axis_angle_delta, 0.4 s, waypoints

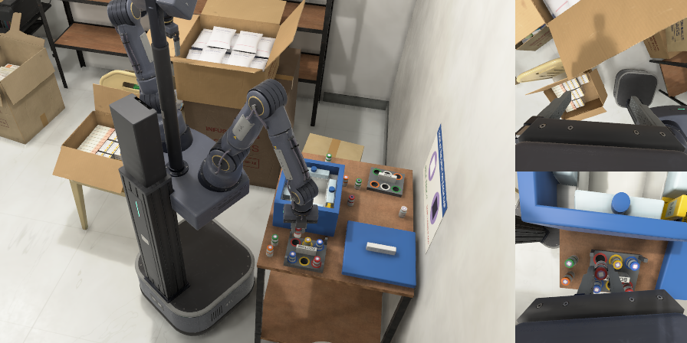R 95 -503 100, 9 8 -99, 69 -72 1, 23. L 310 455 292, 0 0 -100, 0 -100 0, 110. Base. Camera -754 -1111 1436, 51 48 -72, 71 -71 2

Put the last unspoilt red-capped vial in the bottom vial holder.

right position: -0.3 0.4 -3.3; rotation: 0.11 -0.31 0.94 0.8; gripper: 1.5
left position: 0.0 -0.1 0.0
base: 0.0 0.0 0.0
